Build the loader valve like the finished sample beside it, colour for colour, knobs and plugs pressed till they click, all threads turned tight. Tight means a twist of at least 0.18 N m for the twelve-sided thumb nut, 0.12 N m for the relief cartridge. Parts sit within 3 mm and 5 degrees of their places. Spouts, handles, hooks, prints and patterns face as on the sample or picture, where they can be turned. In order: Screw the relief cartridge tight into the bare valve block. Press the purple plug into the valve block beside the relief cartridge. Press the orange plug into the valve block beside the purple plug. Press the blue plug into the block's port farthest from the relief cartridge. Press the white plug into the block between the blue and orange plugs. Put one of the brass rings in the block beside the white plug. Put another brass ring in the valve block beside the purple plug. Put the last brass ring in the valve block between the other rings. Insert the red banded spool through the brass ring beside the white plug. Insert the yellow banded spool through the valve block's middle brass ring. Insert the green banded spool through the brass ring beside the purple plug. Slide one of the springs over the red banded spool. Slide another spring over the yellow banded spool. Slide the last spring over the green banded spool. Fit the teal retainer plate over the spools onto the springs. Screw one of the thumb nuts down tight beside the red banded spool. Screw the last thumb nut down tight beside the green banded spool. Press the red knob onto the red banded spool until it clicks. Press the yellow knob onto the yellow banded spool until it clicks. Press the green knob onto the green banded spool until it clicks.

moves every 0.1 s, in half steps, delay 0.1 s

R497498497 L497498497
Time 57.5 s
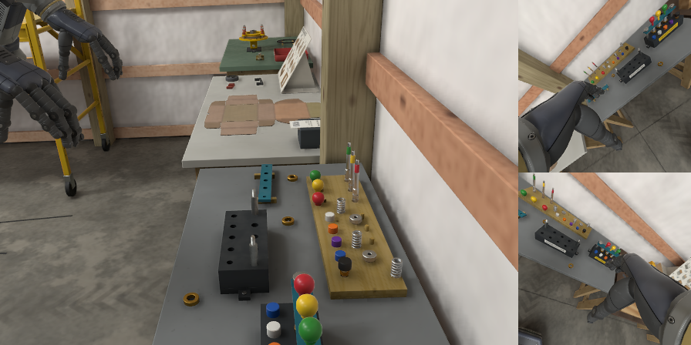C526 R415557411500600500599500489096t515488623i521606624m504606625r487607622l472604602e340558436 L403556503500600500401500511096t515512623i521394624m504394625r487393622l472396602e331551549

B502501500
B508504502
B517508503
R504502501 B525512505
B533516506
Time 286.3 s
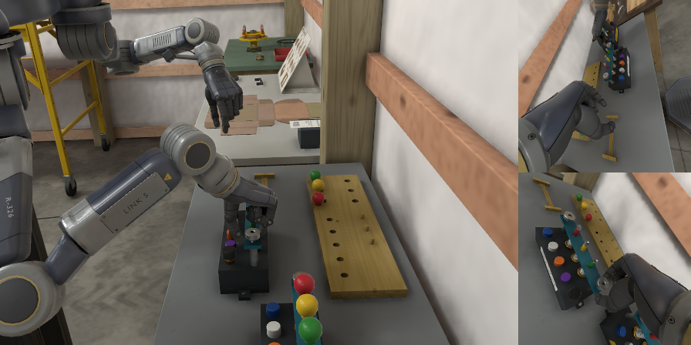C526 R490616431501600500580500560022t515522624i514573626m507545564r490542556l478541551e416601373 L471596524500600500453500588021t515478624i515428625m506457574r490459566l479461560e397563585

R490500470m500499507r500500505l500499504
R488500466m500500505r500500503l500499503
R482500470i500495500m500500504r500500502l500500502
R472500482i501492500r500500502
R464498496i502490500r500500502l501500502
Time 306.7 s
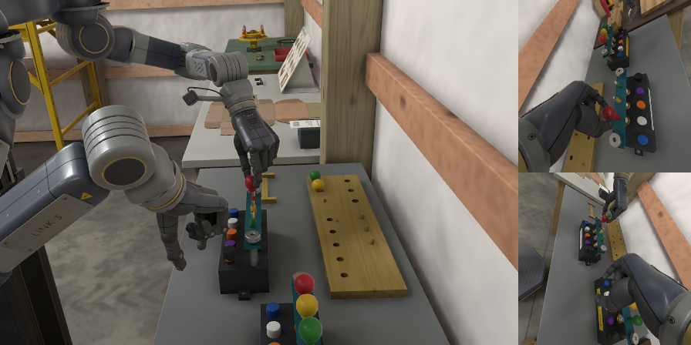C526 R471595389500600500547500588021t515522624i515572625m506543574r490540566l479539560e400588355 L491606468500600500450500587012t515472624i517435625m507456563r489457556l478458551e451564563

L498510502
L496510502
L496510502
L498510500
L498510500
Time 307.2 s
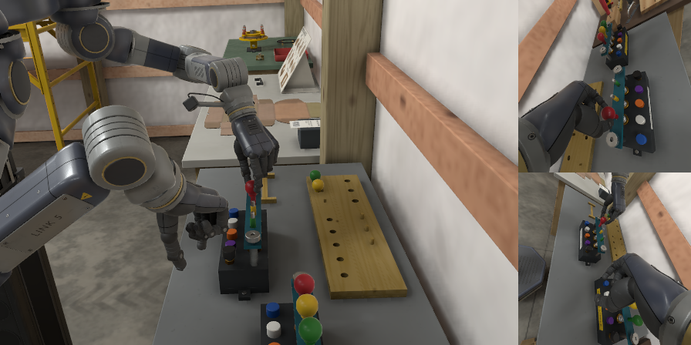C526 R471595389500600500547500588021t515522624i515572625m506543574r490540566l479539560e400588355 L491609468500600500450500587012t515472624i515435625m507456563r489457556l478458551e450565563

L498514502e502500498
L498518502
L498522502
L498526502
L498530502
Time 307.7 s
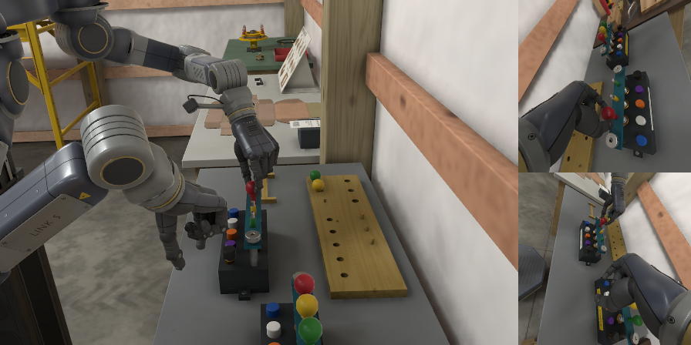C526 R471595389500600500547500588021t515522624i515572625m506543574r490540566l479539560e401588355 L491610468501600499450501587012t514472624i515435625m507456563r489457556l478458551e450565563

L498532504
L496536504
L498542504
L502500500500500500500
hold
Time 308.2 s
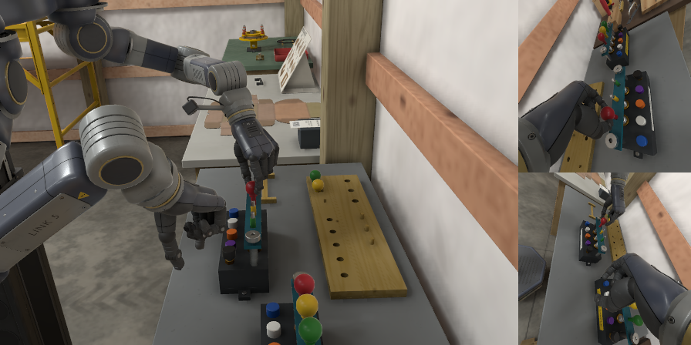C526 R470595389500600500547500588021t515522624i515572625m506543574r490540566l479539560e401588355 L491610468501600499450502586012t514473623i515435624m507456563r489457556l478458551e450566563

hold
hold
hold
R498500500
Lt504470489i505527489
